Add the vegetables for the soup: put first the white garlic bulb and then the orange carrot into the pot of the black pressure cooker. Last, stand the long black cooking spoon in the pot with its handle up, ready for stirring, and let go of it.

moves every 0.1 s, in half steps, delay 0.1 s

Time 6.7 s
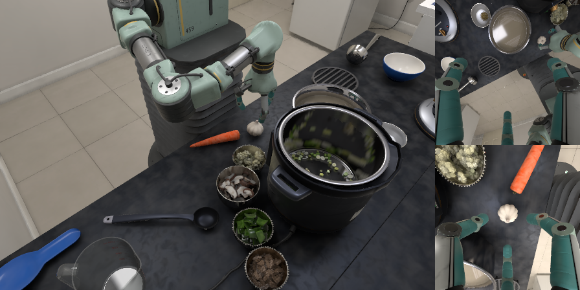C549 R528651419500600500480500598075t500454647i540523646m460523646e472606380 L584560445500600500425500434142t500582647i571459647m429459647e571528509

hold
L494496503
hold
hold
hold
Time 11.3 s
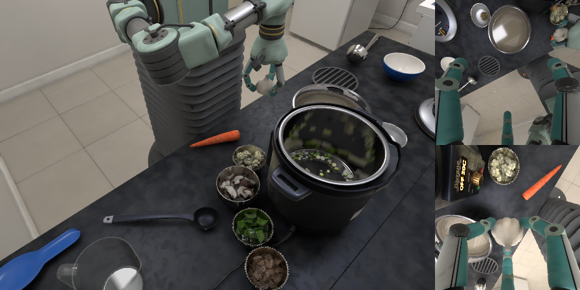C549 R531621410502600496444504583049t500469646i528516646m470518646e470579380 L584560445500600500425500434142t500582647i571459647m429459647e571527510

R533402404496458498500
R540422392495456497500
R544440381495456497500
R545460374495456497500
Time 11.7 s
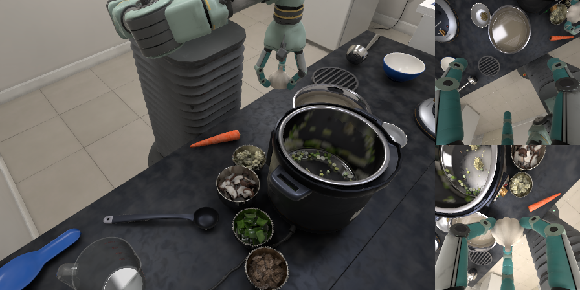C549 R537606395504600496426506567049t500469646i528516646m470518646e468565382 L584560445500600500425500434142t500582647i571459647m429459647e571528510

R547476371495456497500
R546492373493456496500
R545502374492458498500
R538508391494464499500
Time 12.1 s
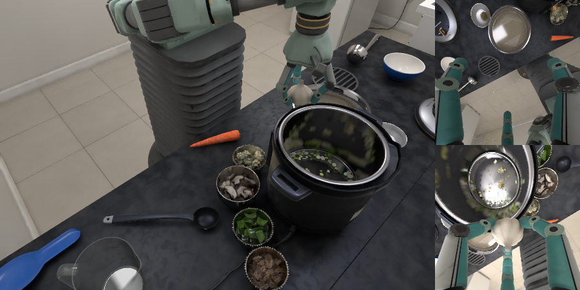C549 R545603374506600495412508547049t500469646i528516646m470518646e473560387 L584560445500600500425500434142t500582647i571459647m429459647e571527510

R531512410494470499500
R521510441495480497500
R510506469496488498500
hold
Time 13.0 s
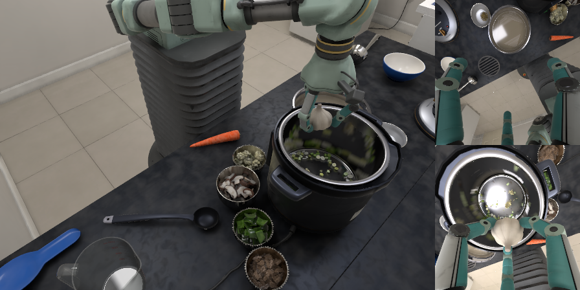C549 R551605359508599493405509531049t500469646i528516646m470518646e485563394 L584560445500600500425500434142t500582647i571459647m429459647e571527510

R501572503507500508500
R501596503509500512500m522486490 L497498501
R501614503509500512500
R498622504507500508500
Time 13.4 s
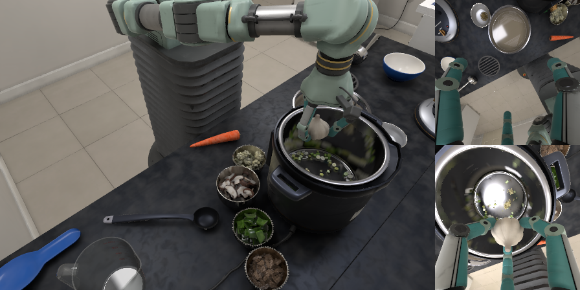C549 R552616358503600497405504531049t500469646i528516646m471517646e490571395 L584560445500600500425500434142t500582647i571459647m429459647e571527510

R496624503
R494622503
R494614503
R494602503500500500500
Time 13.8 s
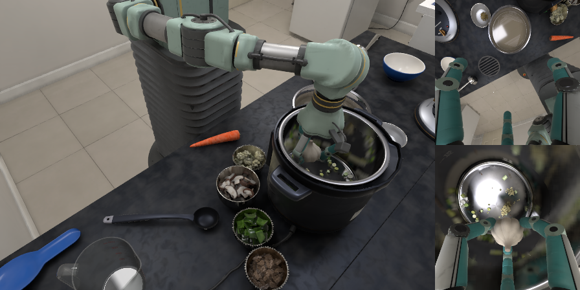C549 R552634359500600500405500531049t500469646i528516646m471517646e489580392 L584560445500600500425500434142t500582647i571459647m429459647e571527510

R495580504
R495560504
R496534503
hold
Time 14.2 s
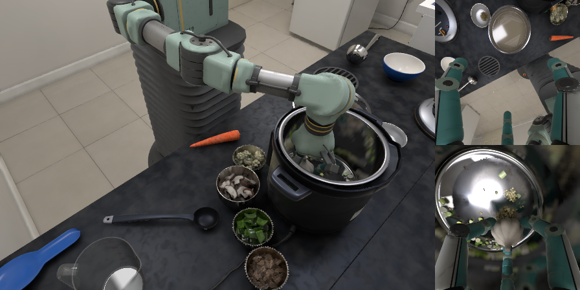C549 R552649359500600500405500532049t500469646i528516646m471517646e488588390 L584560445500600500425500434142t500582647i571459647m429459647e571527510

hold
R495498504i479489491m521485491
hold
hold
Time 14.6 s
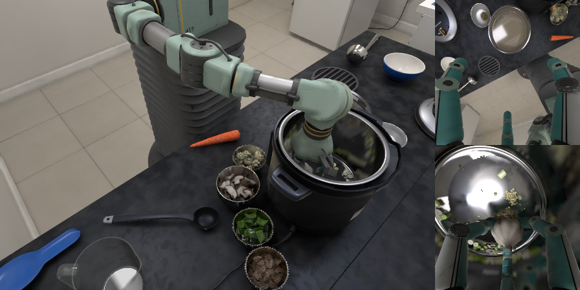C549 R552651358500600500405500531049t500469646i528516646m470517646e488590390 L584560445500600500425500434142t500582647i571459647m429459647e571527510

hold
hold
hold
hold
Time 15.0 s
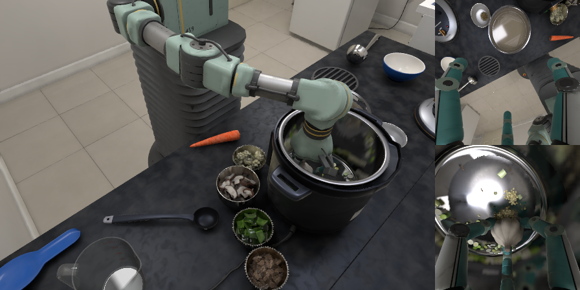C549 R552651359500600500405500531049t500469646i527517646m470517646e488590390 L584560445500600500425500434142t500582647i571459647m429459647e571527510

hold
Ri480488491m522487491
hold
hold
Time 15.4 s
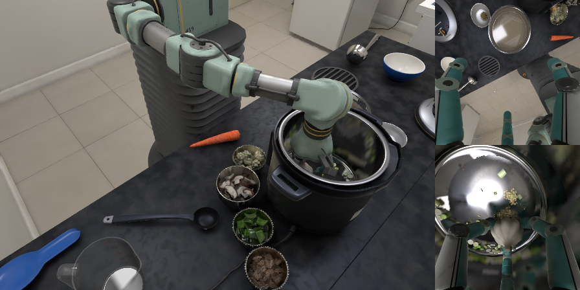C549 R552651359500600500405500531049t500469646i527517646m470517646e488590390 L584560445500600500425500434142t500582647i571459647m429459647e571527510

R496500503t500514495i484490494m518489494
Rt500505498i494496498m507496498
R496502503t500499500i500501500m499500500
Rt500498500i501501500m498501500
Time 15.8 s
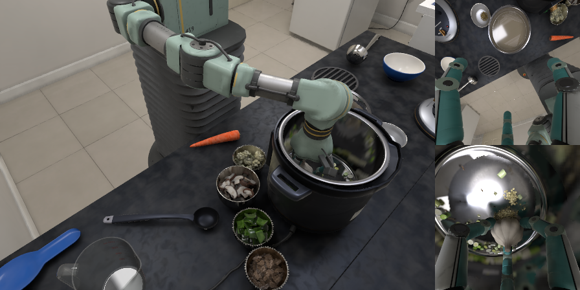C549 R552651359500600500405500532050t500468646i528516646m470517646e488590390 L584560445500600500425500434142t500582647i571459647m429459647e571527510

Rt500497500i502502500m498501500
R495494504t500496500i503502500m497502500
R495470504t500493500i506503500m495503500
R495442504m497501500
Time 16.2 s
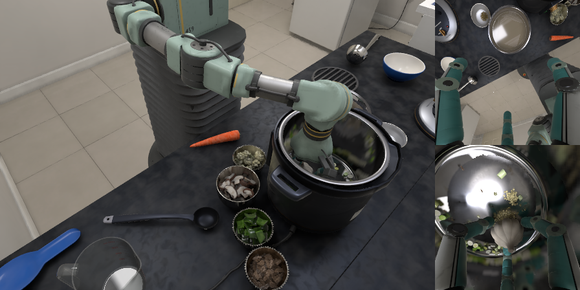C549 R552652359500600500405500531058t500464647i531519646m467519646e488590390 L584560445500600500425500434142t500582647i571459647m429459647e571527510

R494408503
R492382507
R488364509
R483356516500502500500
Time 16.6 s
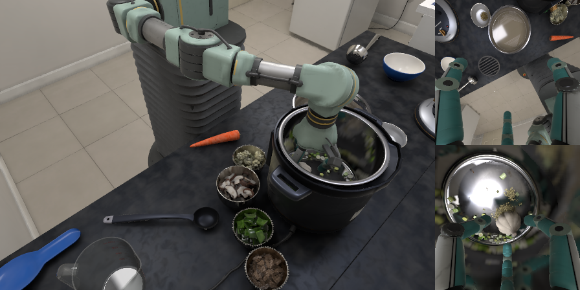C549 R552640359500600500405500532065t500459647i535521646m464520646e488583391 L584560445500600500425500434142t500582647i571459647m429459647e571527510

R478356520500510500500
R472358526500520500500
R459370537500530500500e467430498
R447386548502534501500
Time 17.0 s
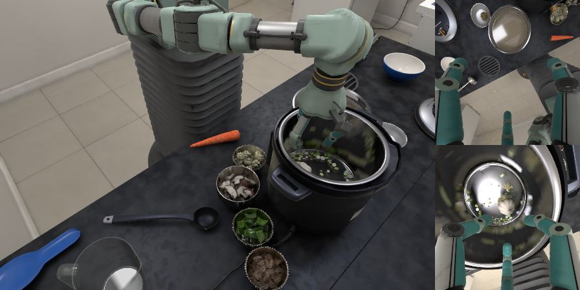C549 R550617361500600499407500536065t500459647i535521646m464520646e487569393 L584560445500600500425500434142t500582647i571459647m429459647e571527510

R430418562502532501500
R419450570500530500500
R409478580500530500500
R402498588500532500500
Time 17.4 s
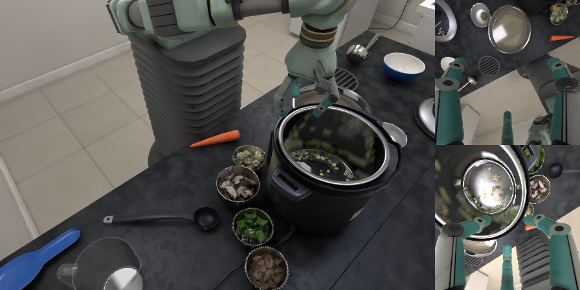C549 R540602369500600499414500552065t500459647i535521646m464520646e474560388 L584560445500600500425500434142t500582647i571459647m429459647e571527510

R398516593502534501500
R397534594502534501500
R399552591502534501500
R403568586502534501500e438576460
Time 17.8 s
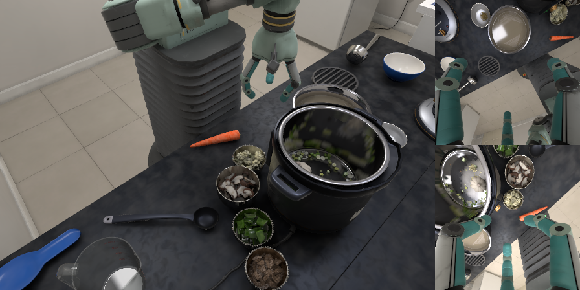C549 R525604384500600499425501566065t500459647i535521646m464520646e457562379 L584560445500600500425500434142t500582647i571459647m429459647e571527510

R412584580502534501500
R419596574503534499500
R430606567503534499500
R435614561502534501500
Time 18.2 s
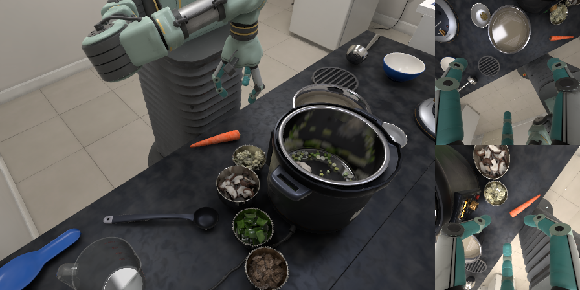C549 R511616397500600499439501579065t500459647i535521646m464520646e447575373 L584560445500600500425500434142t500582647i571459647m429459647e571528509

R444620554502536501500
R449626548502536501500
R459618539502532501500
R468602530502526501500
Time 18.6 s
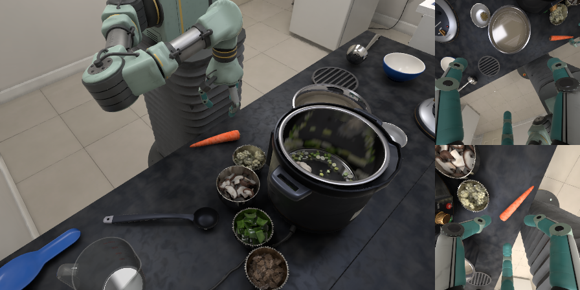C549 R501635405500600499456501590065t500459647i535521646m464520646e443591370 L584560445500600500425500434142t500582647i571459647m429459647e571527509

R479572523500518500500
R488540514
hold
R498502504500502500500
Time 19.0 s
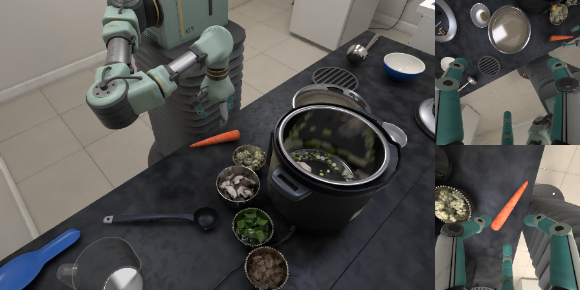C549 R497649409500600500467500594065t500459647i535521646m464520646e440602370 L584560445500600500425500434142t500582647i571459647m429459647e571528509

hold
R499498502
hold
hold
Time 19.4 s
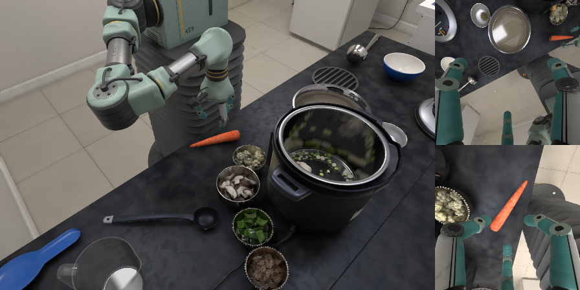C549 R497650409500600500468500595065t500459647i535521646m464520646e440602370 L584560445500600500425500434142t500582647i571459647m429459647e571527509

hold
hold
hold
hold
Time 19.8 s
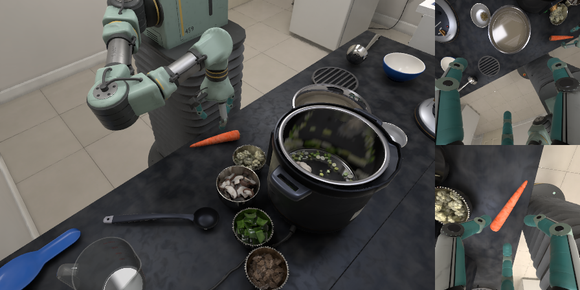C549 R497650409500600500468500595065t500459647i535521646m464520646e440602370 L584560445500600500425500434142t500582647i571459647m429459647e571528509

hold
R499524502
R499552502
R499588502
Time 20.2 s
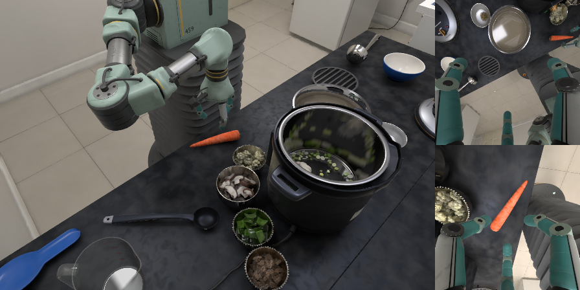C549 R497651409500600500468500595065t500459647i535521646m464520646e440603370 L584560445500600500425500434142t500582647i571459647m429459647e571527509

R499608502500502500500
R499602502
R498582504
R498548504
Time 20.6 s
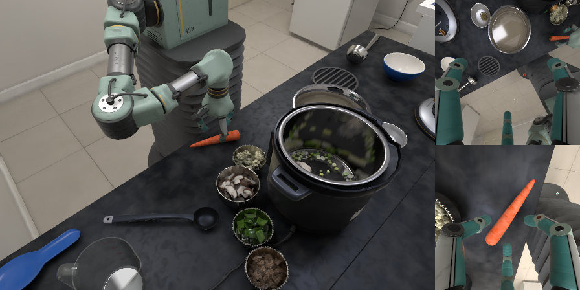C549 R497666409499600500468500595065t500459647i535521646m464520646e439613372 L584560445500600500425500434142t500582647i571459647m429459647e571528509

hold
R499506502
hold
hold
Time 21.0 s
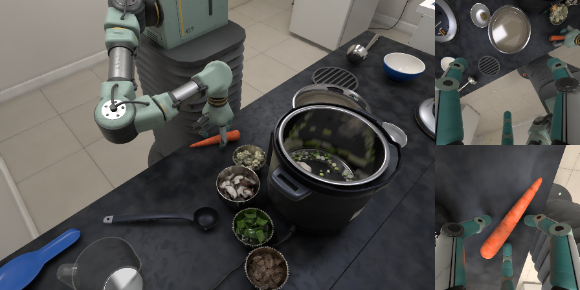C549 R497673410500600500469500595065t500459647i535521646m464520646e438616373 L584560445500600500425500434142t500582647i571459647m429459647e571527509

hold
hold
hold
hold
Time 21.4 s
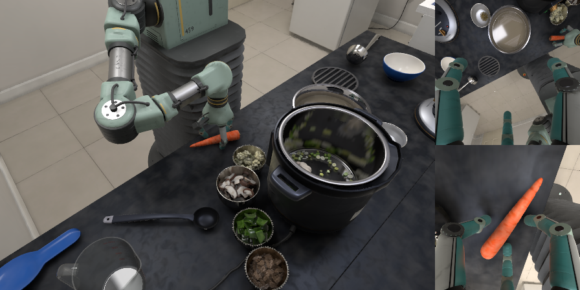C549 R497673410500600500469500595065t500459647i535521646m464520646e438616373 L584560445500600500425500434142t500582647i571459647m429459647e571528509

hold
Rt500512500i493495501m508496501
R499498502t500507503
Rt500513500i493495501m508496501
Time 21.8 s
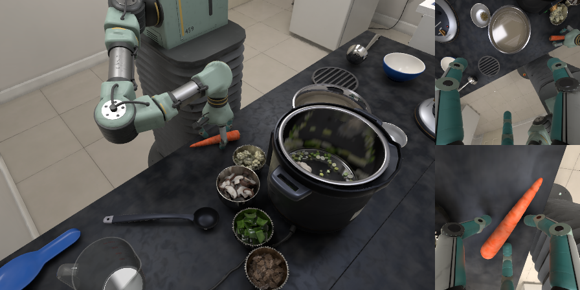C549 R497673410500600500469500595062t500462647i534520646m466519647e438616373 L584560445500600500425500434142t500582647i571459647m429459647e571528509

Rt500515498i492495500m508496500
Rt500517496m506497499
Rt500515496
Rt500513497i494496498m504496498
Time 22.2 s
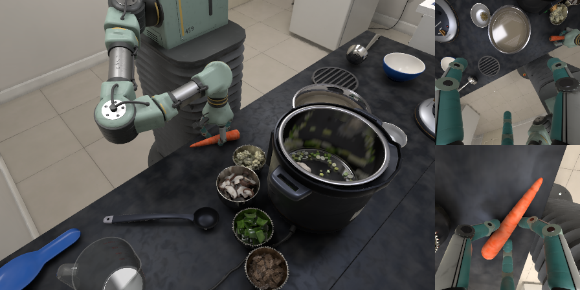C549 R497673410500600500469500595039t500478647i526515647m475516647e438616373 L584560445500600500425500434142t500582647i571459647m429459647e571528509

Rt500512498i492494497m506492497
Rt500512498i490490496m508488496
Rt500514496i490487495m508485495
Rt500515495i492486495m507484495
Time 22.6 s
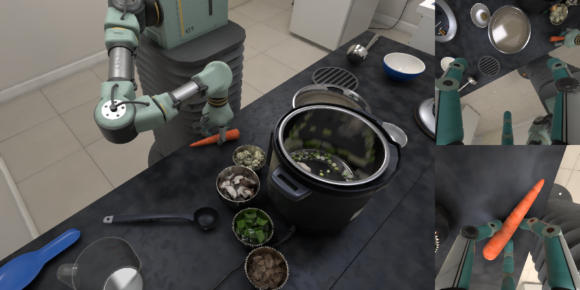C549 R497673410500600500469500595036t500480648i524517647m475517647e438616373 L584560445500600500425500434142t500582647i571459647m429459647e571528509

Ri493484495m507484496
hold
hold
hold
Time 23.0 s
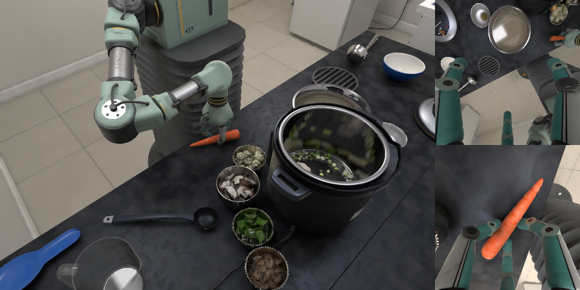C549 R497672410500600500469500595035t500478650i523513646m476513647e438616373 L584560445500600500425500434142t500582647i571459647m429459647e571528509

hold
R501482498
R502460496
R505424496
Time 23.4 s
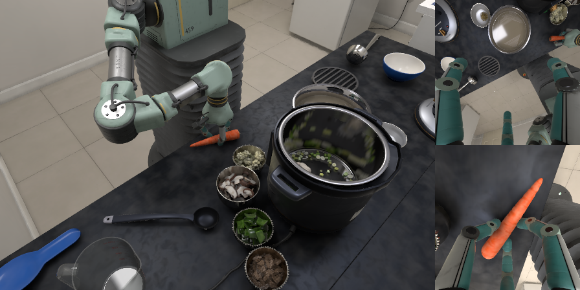C549 R497672410500600500469500595035t500477650i523513646m476513647e438616373 L584560445500600500425500434142t500582647i571459647m429459647e571528509

R507394495498498499500
R513372493496494495500
R516362491494490494500
R522360485490486493500
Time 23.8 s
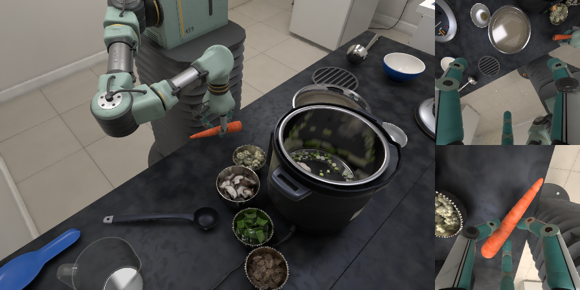C549 R498658408501600499468501595035t500477650i523512646m476513647e440607371 L584560445500600500425500434142t500582647i571459647m429459647e571527509

R528360478490486493500
R535364473489484492500
R543368466489486492500
R554376459489484492500e526416512
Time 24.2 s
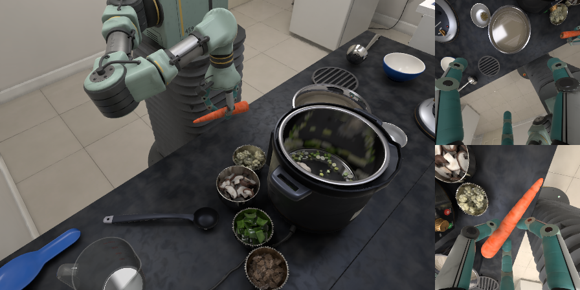C549 R503636405505600494461507592035t500477650i523512646m476513647e443591370 L584560445500600500425500434142t500582647i571459647m429459647e571527509

R562384452489484492500e526422514
R572396443489484492500
R580406436489486492500
R588420429489486492500
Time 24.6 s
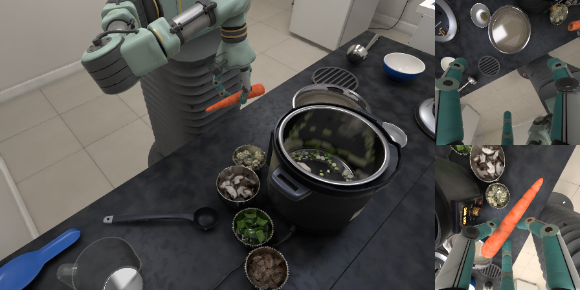C549 R513617397510599489453515587035t500477650i523512646m476513647e447577372 L584560445500600500425500434142t500582647i571459647m429459647e571527509

R594430423489486492500
R598446419489484492500
R602458416488484489500
R605472416488484489500
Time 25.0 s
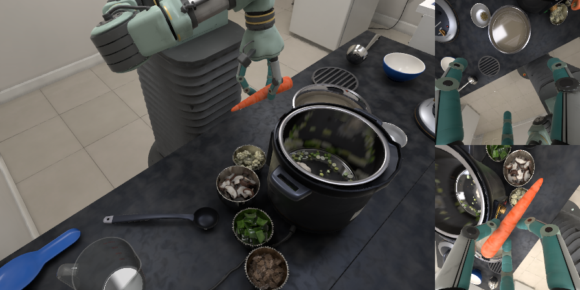C549 R528606385515598485447521582035t500477650i523512646m476513647e454568376 L584560445500600500425500434142t500582647i571459647m429459647e571527509

R606480414488486489500
R607490412487486491500
R607500412487486491500
R607508412487484491500
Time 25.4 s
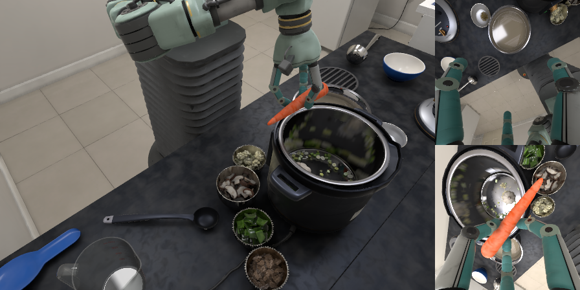C549 R545602370522596481442528576035t500477650i523512646m476513647e465566381 L584560445500600500425500434142t500582647i571459647m429459647e571527510

R605512416488484489500
R590514426490488490500
R570514442490490493500
R541510465
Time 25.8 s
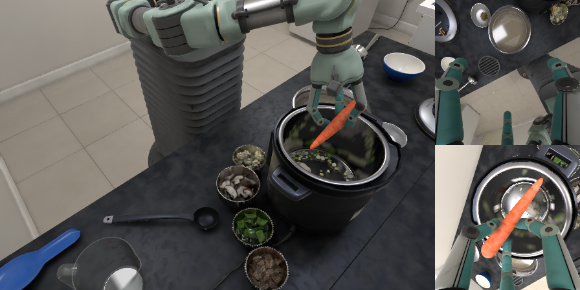C549 R562603356528593478437535569035t500477650i523512646m476512647e481568389 L584560445500600500425500434142t500582647i571459647m429459647e571527510

hold
R505502496
hold
hold
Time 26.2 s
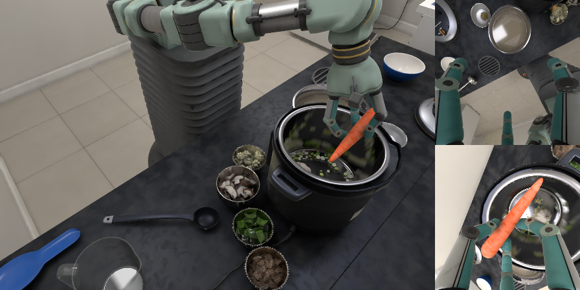C549 R568605351530592476436538566035t500477650i523512646m476512647e488569394 L584560445500600500425500434142t500582647i571459647m429459647e571527510

R496498503498500499500
hold
R495498504
hold
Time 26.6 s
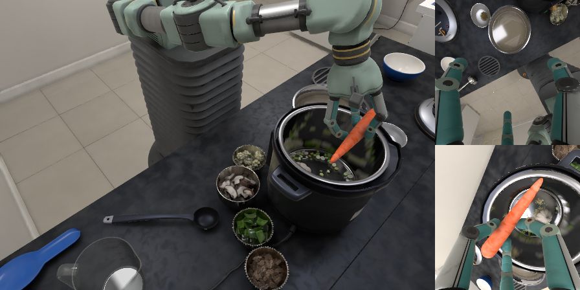C549 R568605351530592475436539566035t500477650i523512646m476512647e488569394 L584560445500600500425500434142t500582647i571459647m429459647e571527510

hold
hold
hold
hold
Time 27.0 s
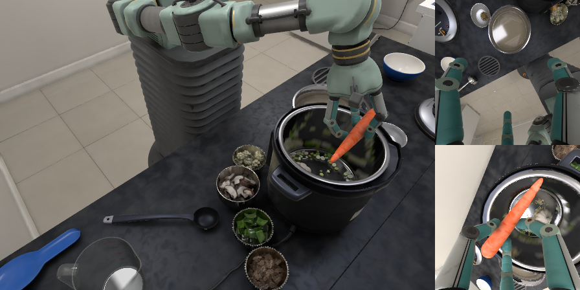C549 R568605351530592475436539566035t500477650i523512646m476512647e488569394 L584560445500600500425500434142t500582647i571459647m429459647e571527510

hold
hold
hold
hold
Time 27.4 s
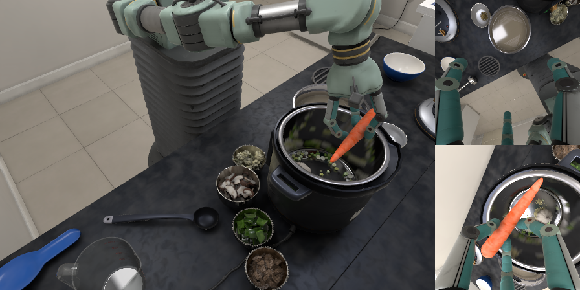C549 R568605351530592475436539566035t500477650i523512646m476512647e488569394 L584560445500600500425500434142t500582647i571459647m429459647e571527510

R496522503504500502500
R496552503506500506500
R496592503509500512500
R496620503510500515500
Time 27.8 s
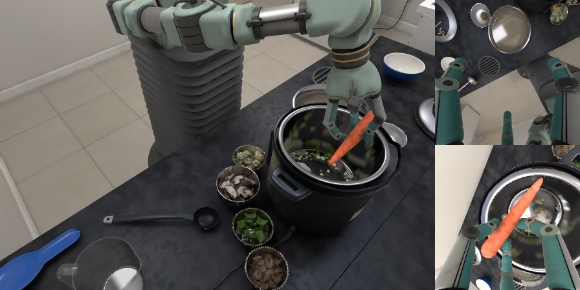C549 R568608351529593476435537567035t500477650i523512646m476512647e489571394 L584560445500600500425500434142t500582647i571459647m429459647e571527510

R496638503509500512500
R495646502
R494642503
R492632502
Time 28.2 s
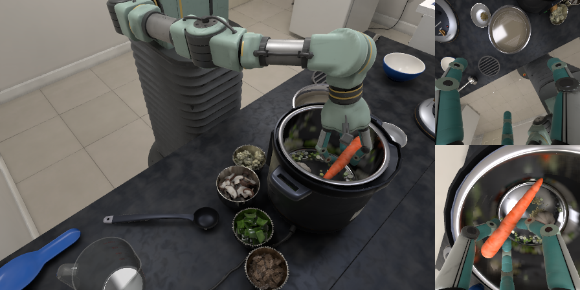C549 R569629351523596481433529568035t500477650i523512646m476512647e492582395 L584560445500600500425500434142t500582647i571459647m429459647e571527510

R494608503
R494580503
R495546504
hold
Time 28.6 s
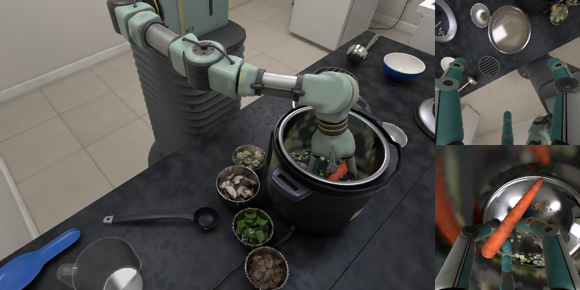C549 R568648351522596482433529569035t500477650i523512646m476512647e490593392 L584560445500600500425500434142t500582647i571459647m429459647e571527510

hold
hold
hold
hold
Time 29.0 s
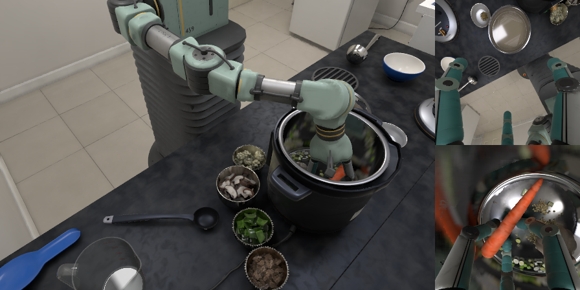C549 R568651351523596482433529568035t500477650i523512646m476512647e490595392 L584560445500600500425500434142t500582647i571459647m429459647e571527510

hold
R495496504
R493496505
hold
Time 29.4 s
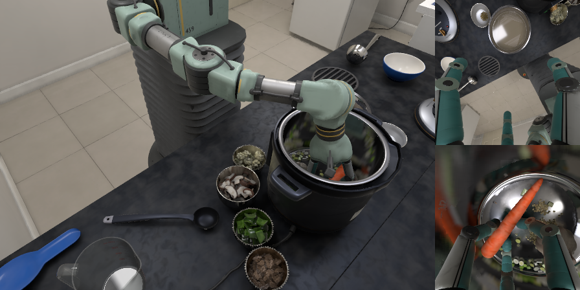C549 R568651351523596482433529568035t500477650i523512646m476512647e490595392 L584560445500600500425500434142t500582647i571459647m429459647e571527510

hold
hold
hold
hold
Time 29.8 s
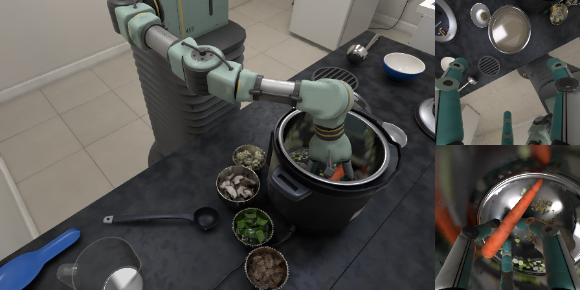C549 R568651352523596482433529568035t500477650i523512646m476512647e489595391 L584560445500600500425500434142t500582647i571459647m429459647e571527510

hold
hold
Rt500517493i500501500m501501499
R496498503t500508497m501500500
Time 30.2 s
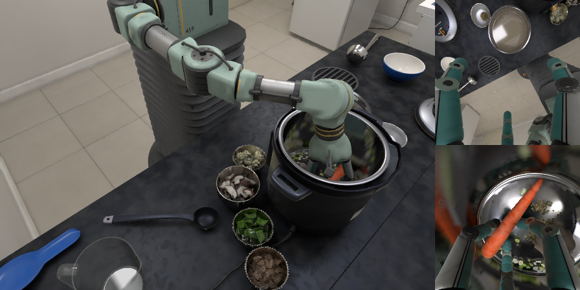C549 R568651352523596482433529568035t500477650i523512646m476512647e489595391 L584560445500600500425500434142t500582647i571459647m429459647e571527510

Rt500499500i500499500m500499500
R495500504t500495501i501497500m499497500
R495500504t500495501i502498500m498498500
R495498504t500496500i504500500m496500500
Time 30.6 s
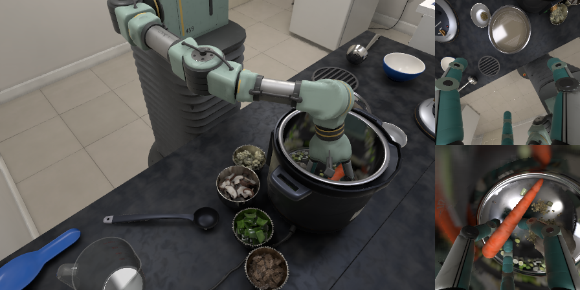C549 R568651352523596482433529568038t500476650i524515647m475515647e490595391 L584560445500600500425500434142t500582647i571459647m429459647e571527510

R496490503t500490498i508503500m492503500
R496468503t500489497i509505500m491505499
R496438503t500493497i505504500m493505499
R495402504t500499498i500501499
